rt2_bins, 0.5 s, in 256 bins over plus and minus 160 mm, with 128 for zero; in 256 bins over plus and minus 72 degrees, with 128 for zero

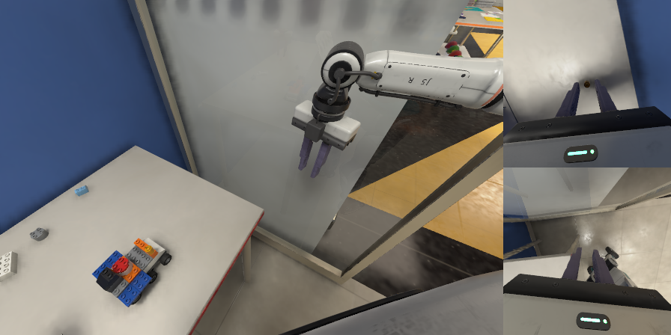R 449 -260 178, 0 1 -100, -87 -50 0, 28. L 246 801 36, -6 9 -99, 82 57 0, 38. Base. Head -15 47. Camera 147 -20 562, 66 -18 -73, -26 -97 0

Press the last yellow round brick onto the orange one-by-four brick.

0 128 128 128 128 128 128 200 128 128 117 128 128 128 180 128 128 128 128 128
